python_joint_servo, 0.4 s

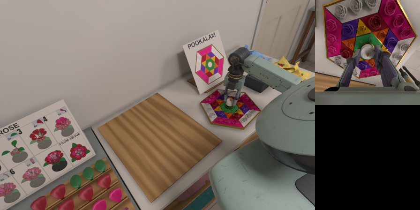R joints 90 106 -73 104 -70 102 77, 604 -265 67, 0 0 -100, -85 -52 0, 36. Torso joints 461. Base. Camera 66 314 761, 69 -23 -68, -41 -90 -12
arm.servo_j([1.567, 1.848, -1.282, 1.808, -1.224, 1.773, 1.337])
arm.gripper.move(0.036)
torso.move(0.461)
base.move(0.000, 0.000, 0.000)

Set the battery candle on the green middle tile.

arm.servo_j([1.571, 1.835, -1.297, 1.823, -1.238, 1.758, 1.341])
arm.gripper.move(0.000)
